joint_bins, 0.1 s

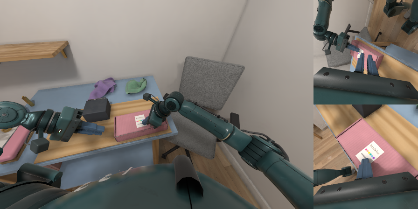R joints 53 9 -68 93 65 -69 -20, 410 139 76, 1 61 -79, 100 1 1, 0. L joints 91 117 -103 143 115 -47 -141, 274 261 174, 36 -65 -67, -31 59 -74, 10. Torso joints 382. Base. Camera 109 17 514, 70 15 -70, 20 -98 0

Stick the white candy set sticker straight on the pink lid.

130 128 129 130 129 126 130 1 128 128 128 128 128 128 128 23 128 128 128 128
